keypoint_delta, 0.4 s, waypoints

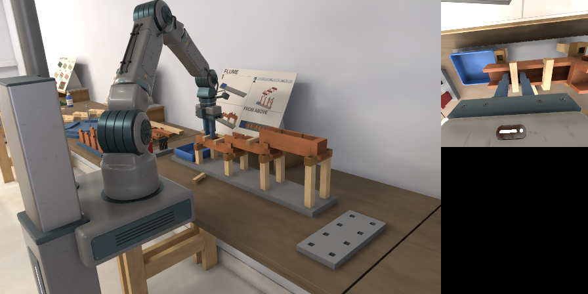R -65 410 1390, 0 100 0, 65 0 -76, 24. Base. Camera 548, -2 32 95, 100 5 0

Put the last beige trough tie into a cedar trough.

R488440463498500498504500504 B500500500
